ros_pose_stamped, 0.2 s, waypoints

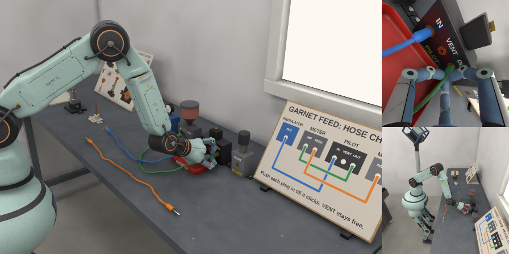R 620 -134 889, 85 7 -52, 34 -84 43, 7, tips 0 -11 134, 12 8 128, -9 4 134. Base. Camera -89 -1036 1533, 51 75 -42, 83 -56 0
pose: {position: {x: 0.6202, y: -0.1337, z: 0.8894}, orientation: {x: 0.832, y: 0.264, z: 0.477, w: 0.106}}
gripper: {position: 0.0070}
thumb: {thumb_x: 0.0000, thumb_y: -0.0105, thumb_z: 0.1336}
index: {index_x: 0.0120, index_y: 0.0075, index_z: 0.1280}
middle: {middle_x: -0.0091, middle_y: 0.0039, middle_z: 0.1339}
base: {forward: 0.0000, left: 0.0000, turn_left: 0.000}

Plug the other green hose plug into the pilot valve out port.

pose: {position: {x: 0.6185, y: -0.1341, z: 0.8896}, orientation: {x: 0.833, y: 0.264, z: 0.475, w: 0.106}}
gripper: {position: 0.0198}
thumb: {thumb_x: 0.0000, thumb_y: 0.0143, thumb_z: 0.1093}
index: {index_x: -0.0142, index_y: -0.0085, index_z: 0.1045}
middle: {middle_x: 0.0208, middle_y: -0.0121, middle_z: 0.0965}
